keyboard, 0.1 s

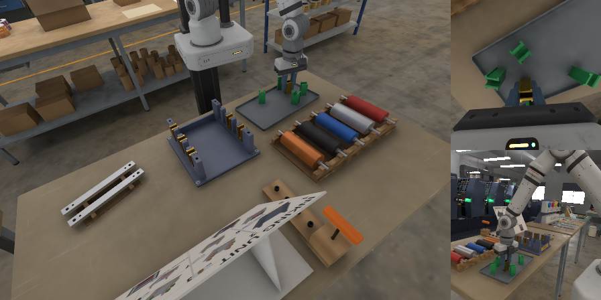R 202 515 800, -1 100 1, -97 0 -25, 22. Base. Camera 552, -7 73 68, 100 9 0

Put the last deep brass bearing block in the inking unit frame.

> r15 x22
